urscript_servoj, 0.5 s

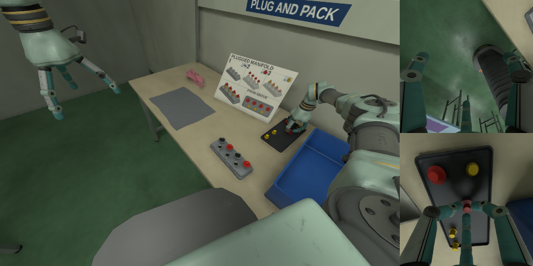R joints 77 68 -97 45 -104 86 -30, 431 -686 35, 0 0 -100, -94 34 0, 20, tips 0 -17 147, 16 9 146, -15 9 147. L joints 121 28 -99 81 -107 124 -79, 520 154 385, 0 0 -100, 0 -100 0, 142, tips 0 82 147, 71 -41 147, -71 -41 147. Torso joints 390. Base. Head -20 48. Camera 100 -29 603, 63 -23 -75, -34 -94 0
servoj([1.3366, 1.1940, -1.7015, 0.7871, -1.8177, 1.4936, -0.5159]) # right
rq_move(220) # right
set_thumb([0.000, -0.017, 0.147]) # right
set_index([0.016, 0.009, 0.146]) # right
set_middle([-0.015, 0.009, 0.147]) # right
servoj([2.1075, 0.4824, -1.7231, 1.4182, -1.8720, 2.1625, -1.3865]) # left
rq_move(0) # left
set_thumb([0.000, 0.082, 0.147]) # left
set_index([0.071, -0.041, 0.147]) # left
set_middle([-0.071, -0.041, 0.147]) # left
set_torso([0.390])
set_base([0.000, 0.000, 0.0000])
set_head([-0.3482, 0.8384])

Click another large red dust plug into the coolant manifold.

servoj([1.3181, 1.1900, -1.6965, 0.7832, -1.8058, 1.4756, -0.5107]) # right
rq_move(255) # right
set_thumb([0.000, -0.005, 0.141]) # right
set_index([0.000, 0.000, 0.139]) # right
set_middle([0.001, 0.000, 0.139]) # right
servoj([2.1075, 0.4818, -1.7234, 1.4173, -1.8720, 2.1626, -1.3868]) # left
set_base([0.000, 0.000, 0.0003])
